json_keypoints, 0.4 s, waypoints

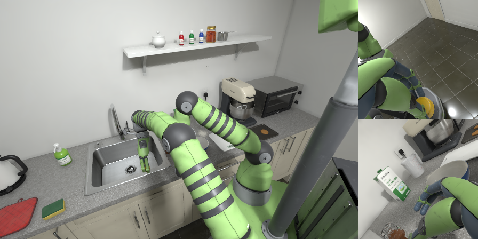R 540 -328 93, 81 -45 -37, -48 -87 -1, 67, tips 15 0 145, 23 82 144, 6 82 144. L 578 -63 205, 0 0 -100, 61 -79 0, 33, tips 15 -18 147, 23 -67 144, 6 -67 144. Camera 169 400 851, 34 -77 -54, -93 -38 -5
{"right": {"points": [442.2, -274.9, 138.1, 560.9, -290.5, 93.8, 518.8, -366.5, 92.8], "thumb": [15.4, 0.4, 144.9], "index": [23.0, 82.2, 143.6], "middle": [6.3, 82.3, 143.6]}, "left": {"points": [578.5, -63.0, 324.6, 594.7, -83.6, 204.5, 562.2, -41.5, 204.7], "thumb": [14.7, -18.5, 146.8], "index": [23.5, -66.7, 143.5], "middle": [5.9, -66.7, 143.6]}}

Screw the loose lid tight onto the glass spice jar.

{"right": {"points": [445.8, -273.4, 124.5, 564.4, -288.5, 79.9, 522.6, -364.4, 78.6], "thumb": [15.3, -1.0, 144.3], "index": [23.1, 82.6, 143.7], "middle": [6.2, 82.8, 143.7]}, "left": {"points": [578.4, -63.1, 324.7, 590.1, -77.9, 204.6, 566.5, -47.3, 204.8], "thumb": [19.9, -57.4, 143.2], "index": [20.2, -42.8, 134.5], "middle": [5.9, -52.9, 137.7]}}
